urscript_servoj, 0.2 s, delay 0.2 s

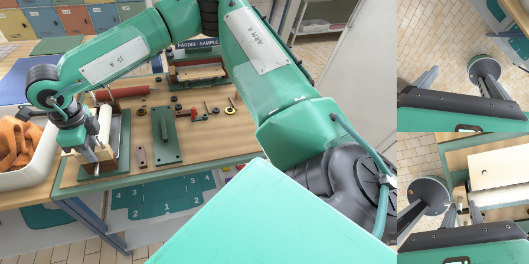R joints 109 25 -111 105 -76 73 15, 539 -66 108, 1 0 -100, 86 -51 1, 31. L joints -5 115 20 111 119 -94 28, 442 456 299, 0 0 -100, 0 -100 0, 110. Torso joints 629. Base. Head -44 47. Camera 112 -53 534, 49 -47 -73, -69 -72 0
servoj([1.9090, 0.4448, -1.9458, 1.8409, -1.3348, 1.2794, 0.2694]) # right
rq_move(182) # right
servoj([-0.0806, 2.0064, 0.3491, 1.9426, 2.0685, -1.6337, 0.4843]) # left
rq_move(0) # left
set_torso([0.629])
set_base([0.000, 0.000, 0.0000])
set_head([-0.7609, 0.8234])

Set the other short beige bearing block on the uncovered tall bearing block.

servoj([1.9231, 0.4472, -1.9339, 1.8384, -1.3175, 1.2964, 0.2636]) # right
rq_move(166) # right
set_base([0.000, 0.000, 0.0002])
